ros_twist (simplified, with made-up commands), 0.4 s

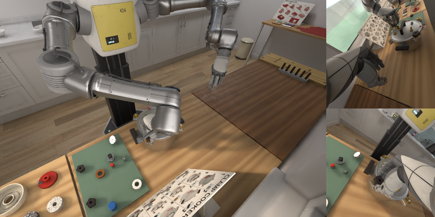R 635 -152 160, 0 -1 -100, -98 19 -1, 25, tips 15 30 134, 26 72 135, 6 71 135, -11 43 69. L 604 271 231, 0 0 -100, -57 82 0, 32, tips 15 -27 135, 26 -74 136, 7 -75 136, -11 -43 71. Base. Camera 956 -342 703, -55 44 -71, 61 79 2

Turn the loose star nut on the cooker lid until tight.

right_twist: {linear: {x: -0.003, y: 0.000, z: 0.002}, angular: {x: -0.01, y: -0.01, z: -2.09}}
right_gripper: {position: 0.010}
right_thumb: {thumb_x: -0.002, thumb_y: 0.003, thumb_z: -0.001}
right_index: {index_x: 0.000, index_y: 0.000, index_z: 0.000}
right_middle: {middle_x: 0.000, middle_y: -0.004, middle_z: -0.001}
right_ring: {ring_x: 0.000, ring_y: 0.004, ring_z: -0.011}
left_twist: {linear: {x: 0.000, y: -0.001, z: 0.000}, angular: {x: 0.00, y: 0.00, z: 0.00}}
left_gripper: {position: 0.032}
left_thumb: {thumb_x: 0.000, thumb_y: 0.000, thumb_z: 0.000}
left_index: {index_x: 0.000, index_y: 0.000, index_z: 0.000}
left_middle: {middle_x: 0.000, middle_y: 0.000, middle_z: 0.000}
left_ring: {ring_x: 0.000, ring_y: 0.000, ring_z: 0.000}
cmd_vel: {linear: {x: 0.000, y: 0.000}, angular: {z: 0.000}}
